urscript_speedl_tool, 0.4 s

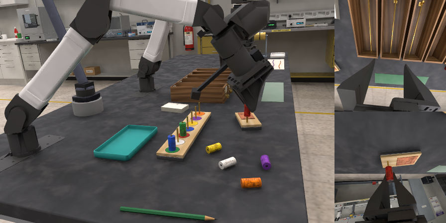R 194 230 693, 57 82 8, -12 -2 99, 15. L 196 179 1023, -2 100 1, 46 0 89, 75. Camera 287, -2 31 95, 100 7 0

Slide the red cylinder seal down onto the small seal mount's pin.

speedl(in_tool([0.021, -0.002, 0.030, 0.01, -0.01, 0.00]), a=5) # right
rq_move(238) # right
speedl(in_tool([0.000, 0.000, 0.000, 0.00, 0.00, 0.00]), a=5) # left
rq_move(0) # left
